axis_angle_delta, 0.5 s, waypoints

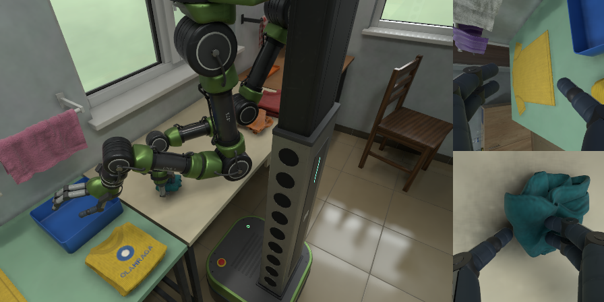R 334 217 176, 16 -30 -94, 44 -83 34, 38, tips 0 -28 146, 12 27 146, -12 27 147. L 333 562 387, 57 69 -44, -14 -45 -88, 70, tips 0 44 146, 12 -44 147, -12 -43 147. Base. Camera -326 715 979, 46 -64 -62, -82 -57 -3

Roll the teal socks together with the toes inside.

right position: 0.0 -0.1 -0.3; rotation: -0.93 -0.37 0.02 1.7; gripper: 3.4; thumb: 0.0 0.4 -0.1; index: 0.0 -0.3 0.0; middle: 0.0 -0.3 -0.1
left position: 0.0 0.0 0.0; gripper: 7.0; thumb: 0.0 0.0 0.0; index: 0.0 0.0 0.0; middle: 0.0 0.0 0.0
base: 0.0 0.0 0.0
